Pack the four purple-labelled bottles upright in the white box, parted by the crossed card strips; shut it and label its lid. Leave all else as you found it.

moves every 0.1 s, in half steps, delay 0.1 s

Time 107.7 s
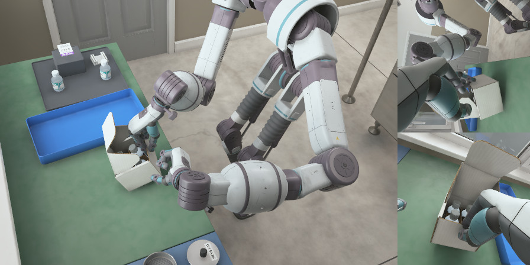C547 R466777485516598490402515491000t521548653i525565655m509556579e510789579 L478759448433568529478519404015t521467653i523417654m509446593e608741441

R519514508496496511500e484516537
R520516508496496513500e486516540
R519516506496496513500e484514539
R519518506495494511500e482512538
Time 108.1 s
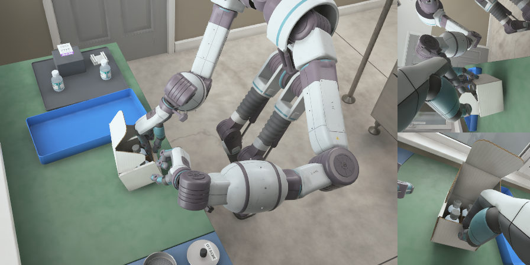C547 R469780486507599488401506488000t521548653i525565655m509556579e506792587 L477758448433568529478519404015t521467653i523417654m509446593e608740441

R517518505495494511500e481510536
R515516505495496511500e481508534
R513516504495496509500e480506530
R513514504498496508500e479504527
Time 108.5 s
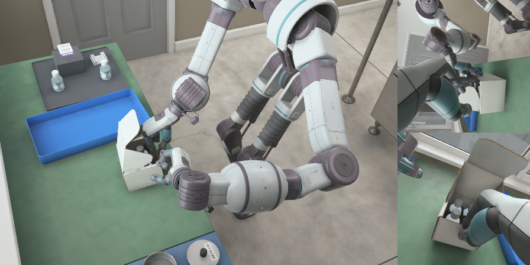C547 R473784487499599484401496484000t521548653i525565655m509556579e502794595 L477759448433568529478519404015t521467653i523417654m509446593e608741441

R511512504498496508500t505518494e478500525
R508510502496498505500e476498522
R508510502497498503500e476496518
R506510502499498504500t503514495i502486495e477496514
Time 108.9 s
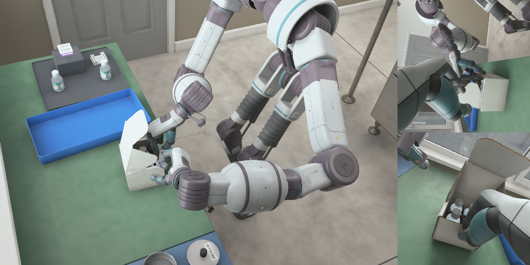C547 R475786488493598482402490482000t521548653i525565655m509556579e497794600 L477758448433568529478518404015t521467653i523417654m509446593e608740441

R502504501t501505499i501495499e487496509
Rt500499500i500501500e495500503
hold
Ri500501500
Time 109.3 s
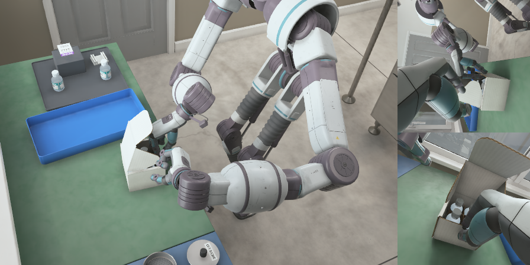C547 R476788488491598481403488481000t521547653i525566655m509556579e494793602 L477758448433568529478518404015t521467653i523417654m509446593e608740441

Rt500499500
Rt500497500i499503500
Rt501493500i499509499m500499504
Rt501491499i499511499m500500507
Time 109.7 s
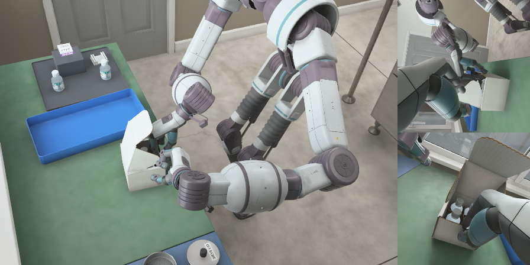C547 R476788488492598481403488481000t521545653i525568655m509556579e494794602 L477758448433568529478519404015t521467653i523417654m509446593e608741441

Rt500492500i499510500m500499508
Rt500496500i499505500m500501505
Rt500500501m500500503
Rt500501500m500500503
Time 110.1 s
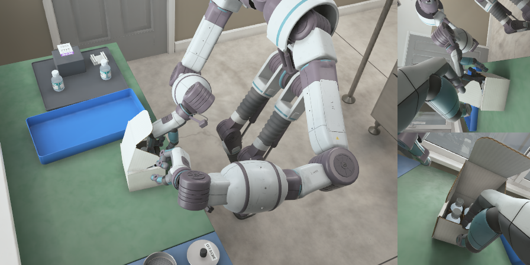C547 R476788488492598481403488481011t521536653i523579655m509555587e494794602 L477758448433568529478519404015t521467653i523417654m509446593e608741441

Rm500500503
Rm500500503
hold
Rm500499502
hold
R500496500
R500484500
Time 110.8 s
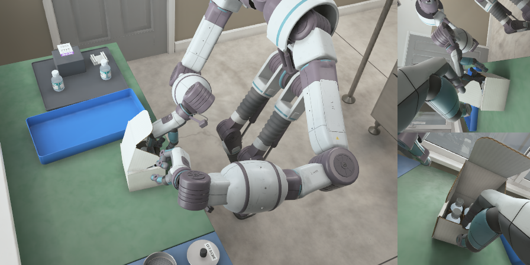C547 R476788488492598481403488481010t521537653i523579655m509554593e494794602 L477758448433568529478519404015t521467653i523417654m509446593e608741441

R500470500
R502460501e471478485
R502458501t500497500i500503500e452468485
R499460502502498501500t500496500i500504500e460472488
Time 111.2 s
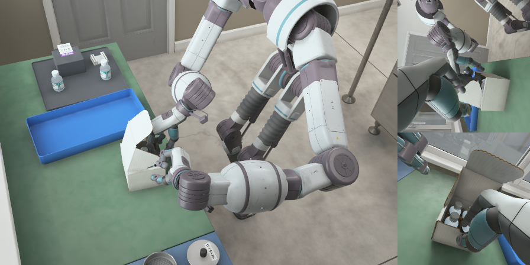C547 R476782488492598481403488481010t521537653i523579655m509554593e491791600 L478758448433568529478519404015t521467653i523417654m509446593e608741441

R499466504501492503500
R502470507503480511500
R503476509506468521500
R501480511507462523500
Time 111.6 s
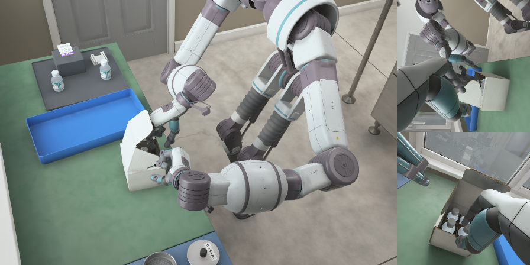C547 R476774489489598481405484474015t521533653i523583655m509554593e484787599 L477759448433568529478519404015t521467653i523417654m509446593e608740441

R500484513506462523500e445480544
R500484513506462523500
R502486513506460523500
R500484513506460523500
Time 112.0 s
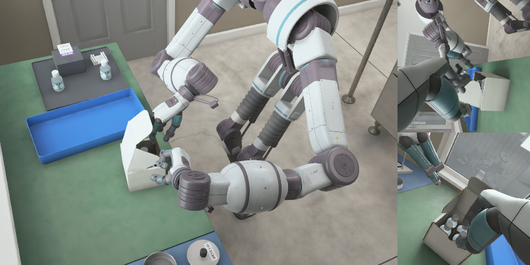C547 R476770491476595482420470448016t521533653i523583655m509554593e472782608 L477759448433568529478519404015t521467653i523417654m509446593e608741441

R500486513506462523500
R500484513506462523500e447466549
R500486513506460521500e445462550
R498486514506460521500e448460553
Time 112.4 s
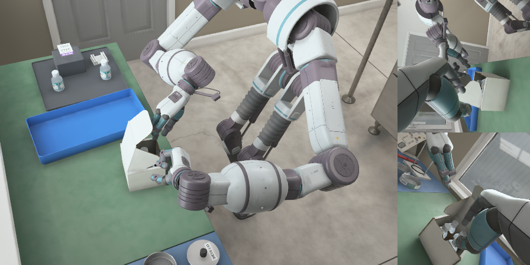C547 R475766494465591478445461426016t521533653i523583655m509554593e461776618 L478758448433568529478519404015t521467653i523417654m509446593e608741441

R498488514506462523500e452460554 L501500503
R496486513506462523500 L502498515500494500500
R495488515506460521500 L504500528500490500500
R493490515506460521500 L508500536500488500500
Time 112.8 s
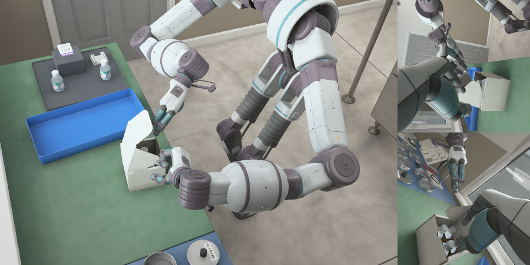C547 R475763496457586471476458412016t521533653i523583655m509554593e451767629 L477758449432568528479519404015t521468653i523417654m509446593e609740441

R491492514506460523500 L507500538500488500500
R487492515506462523500e455436557 L506500535500488500500
R485494514506462521500 L506500535500488500500
R483496514506460521500 L506500535502488501500
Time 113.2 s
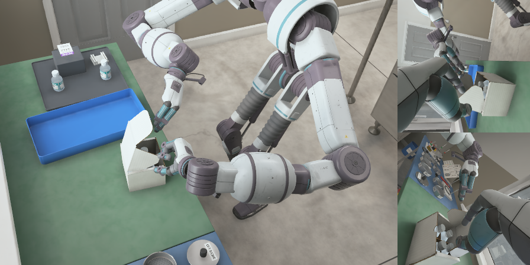C547 R473761499452579462510462408016t521533653i523583655m509554593e441755640 L479759456430569521489518402015t521468653i523417654m509446593e617739441

R483496514506460523500 L506500535502488501500
R483496514507460523500 L508500536499488502500e535482500
R483496514508460521500 L508500536499488502500e535478500
R481496513508462521500 L506500535502488501500
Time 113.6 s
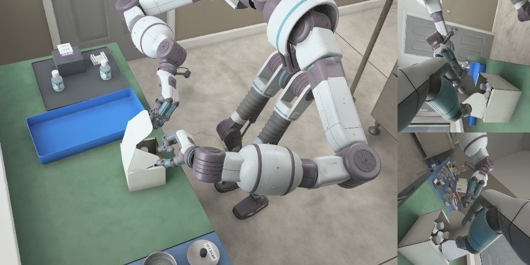C547 R470760502451572451542471414016t521533653i523583655m509554593e434740651 L480759464428568514498518402015t521467653i523417654m509446593e625736442

R481496513506464521500 L505498533502488501500
R487498509505476512500 L504502520
L502500507500498500500
hold
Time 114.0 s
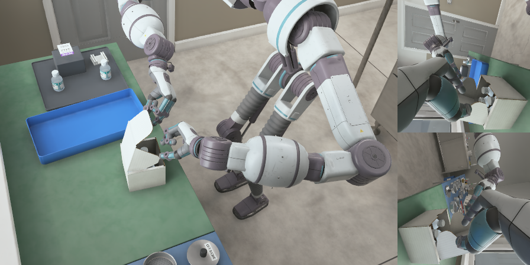C547 R466758504454568442565482426016t521533653i523583655m509554593e428723657 L481758470427568509506519402015t521467653i523417654m509446593e630733442

hold
hold
hold
R492512491500510500500t500504500i500498500 L483510493500508500500
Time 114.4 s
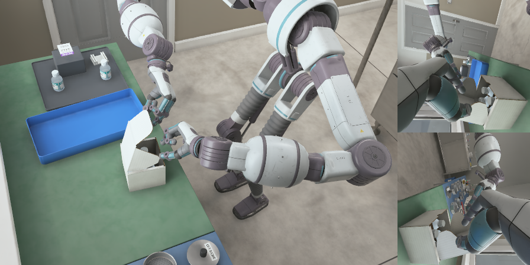C547 R466758504455568443566482427016t521533653i523583655m509554593e428722657 L481759470427568509506519402015t521468653i523417654m509446593e630733442

R486524483501518498500t500506500i500496500 L466522487500514500500t500499500
R481530481501514498500 L462528488501512498500t500496500i500503500
R478524485t500504500i500496500 L466524489501506498500
R480520492t500504500i500496500e500502500 L473522494t500496500i500503500
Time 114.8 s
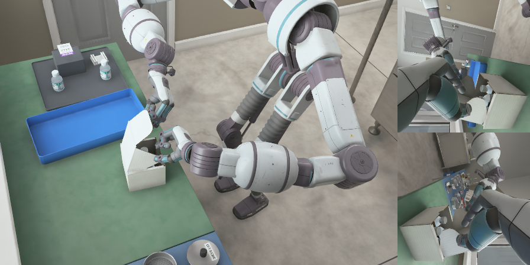C547 R464763501451569447559482421009t521538653i523580655m509554593e430729654 L476762469428568514499519402014t521466653i523417654m509446593e621740443

R483516495i500496500e499500502 L476520497t500497500i500503500
R489510496t500504500i501496500e502504501 L486512498t500497500i500503500
R497504497498502499500t500504500i501496500e502506501 L494504498t500497500i500504500
Rt500504500i501496500e503504499 Lt500497500
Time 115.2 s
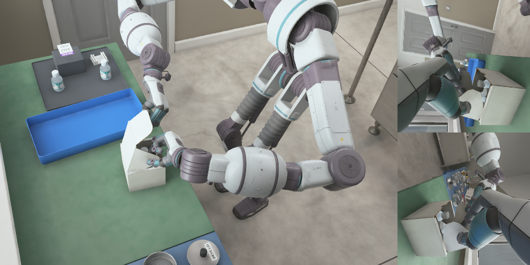C547 R460766500450569447559482421003t522542653i524575655m509554593e430730654 L471766468429569515498519402007t522462653i523421655m509446593e615745444

Rt500504500i500496500 L501500503t500497500i501504500
R501500498500502500500t500504500i500496500 L501500503502498501500t500497500i501504500
Rt499499500i500496500 Lt500497500
R503500497498502499500i500496500 L499500502500498500500t500497500i500504500
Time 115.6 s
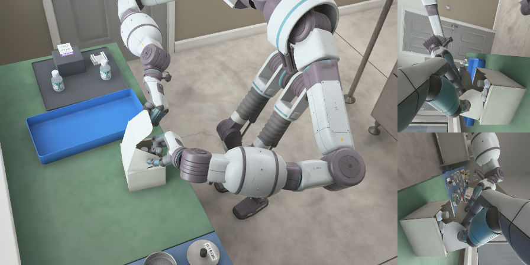C547 R460766500450569447557481420000t522546653i524570655m509554593e430731654 L471766468429569515499520402001t522458653i524426655m509446593e615745444

Rt500498500i501495500 L499500502499496502500t500497500i500504500
R501500496498504499500t501510497i501493497m500500499 L499500504502496501500t499497500i500504500
Rt502519494i503486493m500499496 Lt499501500i500504500
R501500496498502499500t503526491i504481491 L498500506502496501500t500502500i501504500
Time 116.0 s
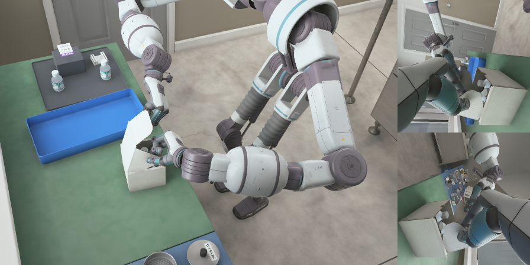C547 R460766499449568448556480419000t521545653i525565655m509554593e431733653 L471766468428568513501520402000t522455653i524431655m509446593e616745444

R500500494t502523491m500500496 L500500508504492501500t500498500i500501500
R500502492496500499500t501521492i501479491m500500496 L501502511504488501500t501490497i501507497m500500498
R500502492496500499500m500500496 L501500511504486501500t502481494i503514494m500501496e523490501
R500502492496500499500i497479490m500500496 L498500512504486501500t503476491i504520491e521490500
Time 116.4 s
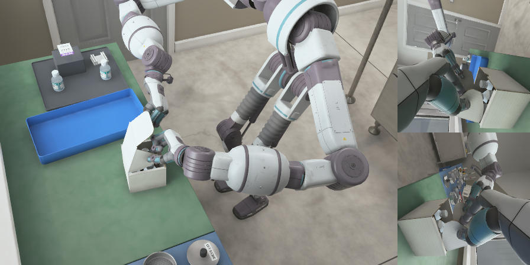C547 R460766498449568447555478419000t525549653i532566655m509554587e432734653 L470766470427568511506522403000t522455653i525434654m509446592e619745445

R499502491494500498500 L498500512506486502500t502478492m500500496e520494502
R497502491494500498500t502521492m500500496 L498504514506488502500m500500496
R497498491496500499500 L498502512503488503500m500500496
R499496491496500499500i504480491m500501497 L499502510503490503500t499478492m500500496
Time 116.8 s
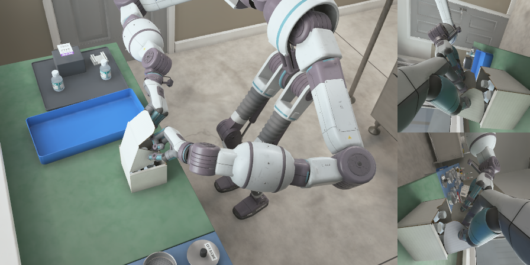C547 R460767496449567445554475419000t521548653i525566654m509554583e433738652 L470766472426567505517526405000t525454653i532435654m509447587e623743445

L498502508504494501500m500500496
R503498497498498499500 L498502506502498501500
Ri499479490m500501499 Lt500478492i497520491m500499497
hold
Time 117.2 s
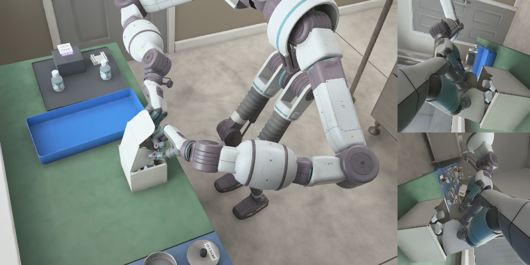C547 R459766495449566445553473420000t524548653i530567655m509555580e433739652 L470766473425566502522528407000t525454653i532435654m509447582e625742445

hold
Lt504478492i504519491m500498498
L499500502
R503504499 L501502503499502502500
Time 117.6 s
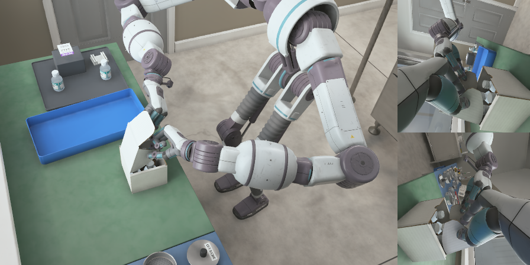C547 R459766495449566444553473420000t525548653i532566655m509556579e433739652 L470766473425566501522528407000t522454653i526435654m509445579e625742445

R504506499499496502500 L503506503499504502500
R507512504498494506500 L508512502499508504500
R508516507498492506500 L510516501498510506500t500478492i497520491
R510518509498488506500 L513518500496512505500
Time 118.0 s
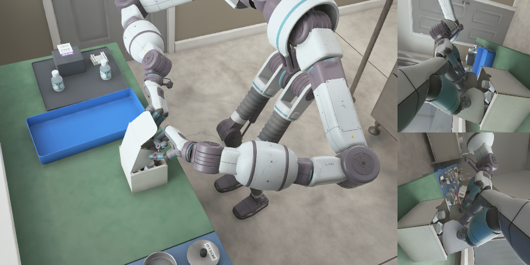C547 R460767496449564443555473421000t525548653i532566655m509556579e434740653 L471767473424564502520527406000t525453653i531435654m509444578e626743446

R507518511498484506500t501522492i497478490 L511518497497516503500
R505516512499484504500 L509518497497516503500t500479492i495521490
R501514509499486504500 L508516496499514504500
R502512507499488504500t506521492i504479491 L507516498499510504500
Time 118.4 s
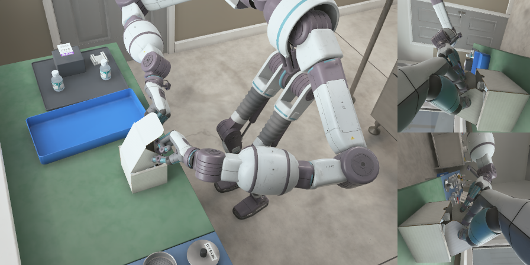C547 R462771498451561438563475426000t521549653i525567655m509556579e434738657 L473770472421561508511525404000t525453653i534435655m509444578e627746448

R503510505499492502500 L504516501497508501500t502479492i496522489
R505510504499494502500 L503514503497506501500
R506512500499496502500i496478489 L501510503499502502500
R504514499 L501508503t506480492i501521490
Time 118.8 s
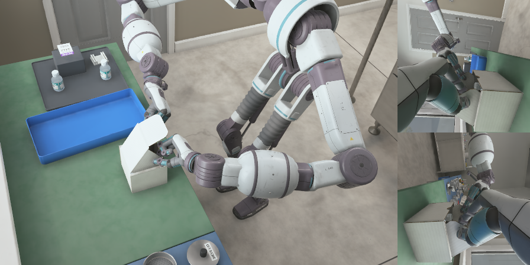C547 R462772499453559435567476430000t525549653i535567655m509556579e433737659 L475773472420560511505524403000t522452652i528434655m509444578e627748449

R503510499500498500500 L501506503500502500500e501498498
Rt508520493i504480492 Li503520491
hold
hold
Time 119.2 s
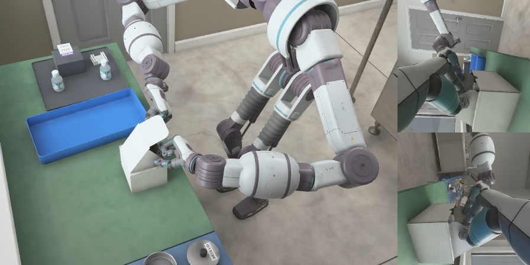C547 R463774500453558434568477430000t520550652i525568655m509556579e434738660 L475774472420559510505524403000t521452652i525434654m509444578e628748449

Rt507519493i502477490
Rt503510497i500488496 L499502502500500500500t507485495i501515494
Rt499500500i498499500 L499500502500496500500t507488496i501511495
Ri496501500 L501498503500494500500t506491498i500509497
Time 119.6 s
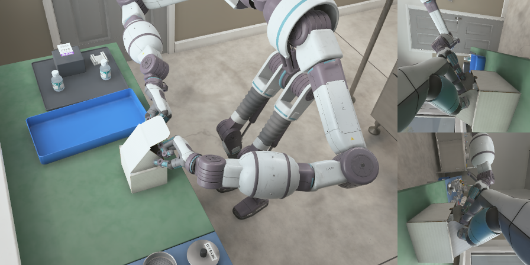C547 R462774500453558434568477430000t524550653i531568655m509556579e434738660 L475774472420559510506524403000t522452652i526434654m509444578e628748449

R501502498500500500500t499499499 L501500504503492499500t505493498i501507497
Rt500499500i499500499 L499502502503492499500t504494499i501506498
R498502499t500499500i499500499 L499500502500492500500t503495499
Rt500495500i499505499m500500501 L499500502500492500500t503496499i501505498
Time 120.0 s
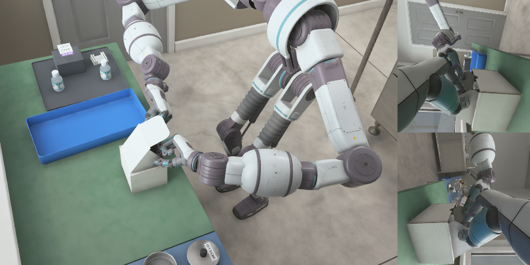C547 R463774499453558434568477430000t521548652i527571656m509556579e434739659 L475774472419559505512525404000t522452652i525433654m509444578e630747449

Rt500490500i498509499m500499506 L499502502500492500500
R511498504t500485500i497510500m500500507 L500502500500494500500t502496499
R530494511t500489500m500500507 L500500500500496500500t502497499m500500501
R531494514t500496500m500500507e499498504 Li500505499
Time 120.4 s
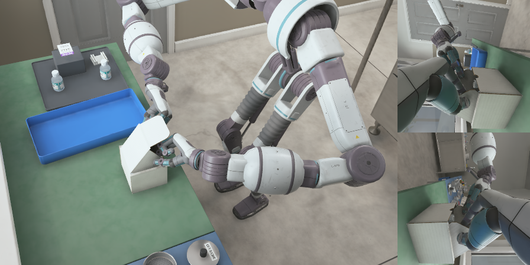C547 R464774500453558434568476431009t521538653i525579654m509555584e434739660 L475774472419559500517524405000t523453653i525433654m509444578e633746449

R516496509m500500503e487472496 Lm500501501
Rt500502501m500500503e480456492
Rm500500502e481452488
Re481452488 Lm500500501
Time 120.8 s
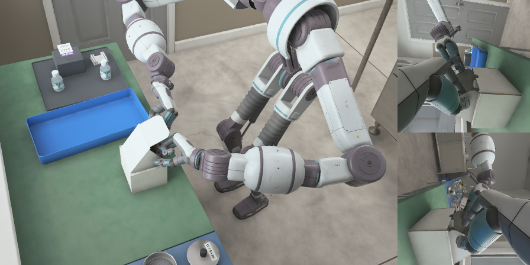C547 R468773502453558434568476431014t521534653i524581655m509555590e432735659 L475774472419559500518524405000t522454653i525434655m509444579e633746449

Rm500500502e481452486
Ri499500500e484454485
Re484452485
Rt500499500e486452483
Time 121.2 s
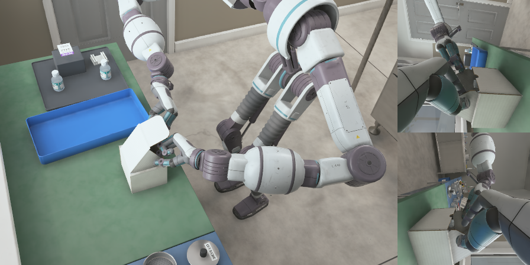C547 R468773502453558434568476431013t521535654i523582655m509555593e429725656 L475774472419559500518524405000t522454653i525434655m509444580e633746449

R510498507501500498500t500496500i499504500
R522492515497502497500t500495500i499505500e501502509
R520488525490508491500e515542534
R506484529482512484500e532576560
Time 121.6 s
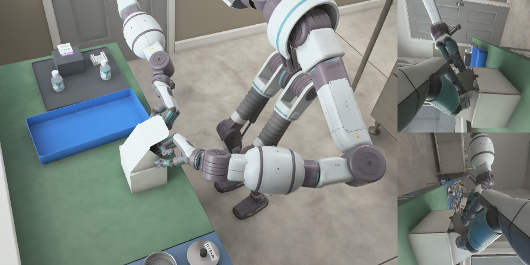C547 R470772503453558434567475430018t521532654i523585655m509555593e427720656 L475774472419559500518524405000t522454653i525434655m509444580e633745449

R496486532477516480500e546592575
R492484531475516480500e555596573
R493482529475516480500
R496484526475518480500
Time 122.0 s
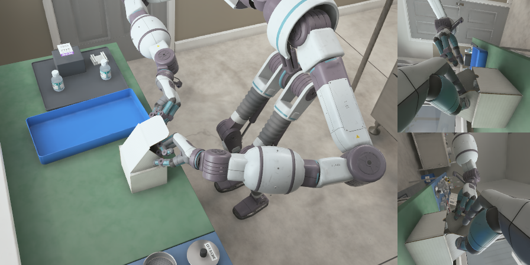C547 R470769509454555430555456429021t521530654i522586655m509555593e435737669 L475774472419559500518524405000t522454653i525434655m509444580e633745449

R500480519474518482500
R505478516474518482500 Lt501496499
R509476511475518480500e566584518
R511476505475518480500e565580507
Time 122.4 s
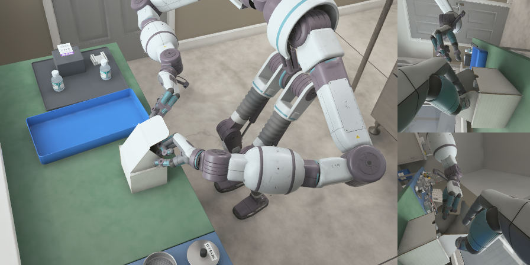C547 R471764514453550427538437432021t521530654i522587655m509555593e449755679 L475774472419559500518524405000t522454653i525434655m509444580e633746449

R515472500474518482500
R517472499474520482500
R518472497477520480500
R518474495477518480500
